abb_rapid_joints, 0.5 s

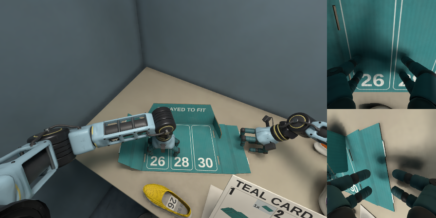R joints 72 61 -107 82 -58 47 -85, 467 -281 22, 5 50 -87, -8 -86 -50, 36, tips 19 -26 111, 19 26 110, -19 26 110, -19 -26 110. L joints 43 24 -73 98 -133 90 -16, 392 51 16, 0 0 -100, 12 -99 0, 80, tips 18 48 131, 19 -48 131, -19 -49 131, -19 48 131. Torso joints 810. Base. Head 9 52. Camera 123 10 644, 61 9 -79, 15 -99 0
T_ROB_R: MoveAbsJ [72.1,61.3,-107.1,81.9,-58.4,47.3,-84.5], vmax, fine, tool0;
T_ROB_R: g_MoveTo 35.9;
T_ROB_R: Set_thumb [18.6,-26.1,110.8];
T_ROB_R: Set_index [18.6,26.0,110.3];
T_ROB_R: Set_middle [-18.6,26.1,110.4];
T_ROB_R: Set_ring [-18.6,-26.0,110.3];
T_ROB_L: MoveAbsJ [42.7,24.3,-72.7,98.1,-132.6,90.3,-16.4], vmax, fine, tool0;
T_ROB_L: g_MoveTo 79.8;
T_ROB_L: Set_thumb [18.5,47.6,130.9];
T_ROB_L: Set_index [18.6,-48.5,130.8];
T_ROB_L: Set_middle [-18.6,-48.6,130.7];
T_ROB_L: Set_ring [-18.6,47.7,130.9];
Set_torso [810.4];
Set_base [0.0,0.0,0.0];
Set_head [8.7,52.1];

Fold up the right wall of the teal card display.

T_ROB_R: MoveAbsJ [71.3,60.0,-106.8,80.4,-57.9,47.2,-85.1], vmax, fine, tool0;
T_ROB_R: g_MoveTo 36.1;
T_ROB_R: Set_thumb [18.6,-26.2,110.8];
T_ROB_R: Set_index [18.6,26.1,109.7];
T_ROB_R: Set_middle [-18.6,26.6,110.5];
T_ROB_R: Set_ring [-18.6,-26.5,110.3];
T_ROB_L: MoveAbsJ [42.1,24.0,-73.3,96.5,-133.2,88.9,-17.0], vmax, fine, tool0;
T_ROB_L: g_MoveTo 80.7;
T_ROB_L: Set_thumb [18.6,48.5,131.0];
T_ROB_L: Set_index [18.6,-47.4,131.9];
T_ROB_L: Set_middle [-18.6,-46.5,132.9];
T_ROB_L: Set_ring [-18.6,49.2,131.9];
Set_torso [809.3];
